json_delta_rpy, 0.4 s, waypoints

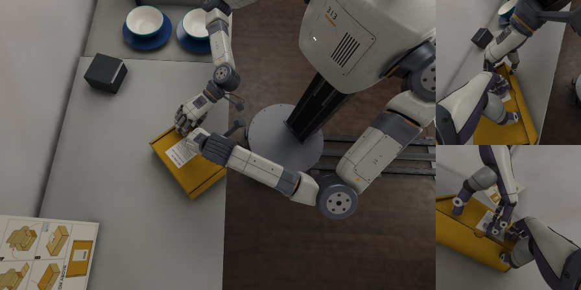R 539 -116 859, 45 9 -89, 89 6 45, 39, tips 15 20 124, 22 73 125, 4 77 126, -12 73 121, -28 75 109. L 527 -26 876, -9 10 -99, -20 97 12, 59, tips 15 -10 125, 21 -84 125, 3 -84 125, -13 -85 122, -27 -85 110. Base. Camera 662 229 1728, -19 -26 -95, -83 55 1

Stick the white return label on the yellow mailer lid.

{"right": {"position": {"x": 1.1, "y": 0.0, "z": -6.0}, "rotation": {"roll": 0.0, "pitch": 0.9, "yaw": -0.1}, "grip": 0.23, "thumb": {"thumb_x": 1.0, "thumb_y": 8.0, "thumb_z": -1.0}, "index": {"index_x": -0.2, "index_y": -4.2, "index_z": -1.0}, "middle": {"middle_x": 0.0, "middle_y": -4.9, "middle_z": -1.2}, "ring": {"ring_x": 0.0, "ring_y": -5.0, "ring_z": 0.0}, "little": {"little_x": 0.0, "little_y": -5.0, "little_z": 0.0}}, "left": {"position": {"x": -3.5, "y": 2.0, "z": -7.8}, "rotation": {"roll": 1.0, "pitch": 1.0, "yaw": -0.2}, "grip": 0.64, "thumb": {"thumb_x": 0.1, "thumb_y": 0.1, "thumb_z": 0.0}, "index": {"index_x": 0.0, "index_y": -0.1, "index_z": 0.0}, "middle": {"middle_x": 1.3, "middle_y": -3.7, "middle_z": 2.2}, "ring": {"ring_x": 0.1, "ring_y": 0.2, "ring_z": 0.0}, "little": {"little_x": -0.8, "little_y": -2.4, "little_z": -1.6}}, "base": {"forward": 0.1, "left": -0.1, "turn_left": 0.0}}
